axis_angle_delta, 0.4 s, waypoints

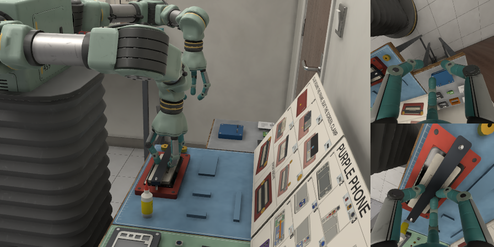R 404 1 45, -7 -1 -100, 100 1 -7, 21, tips 0 -25 147, 10 11 143, -11 11 143. L 421 319 129, 0 0 -100, -8 100 0, 42, tips 0 29 147, 25 -15 147, -25 -14 146. Base. Camera 610 -965 583, -15 91 -40, 99 17 2

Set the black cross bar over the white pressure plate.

right position: 0.0 -0.1 0.0; gripper: 3.4; thumb: 0.0 -0.7 -0.1; index: 0.8 0.4 0.1; middle: -0.8 0.3 0.1
left position: 0.0 0.0 0.0; rotation: 0.65 -0.33 -0.68 0.1; thumb: 0.0 0.0 0.0; index: 0.0 0.0 0.0; middle: 0.0 0.0 0.0
base: 0.0 0.0 0.0
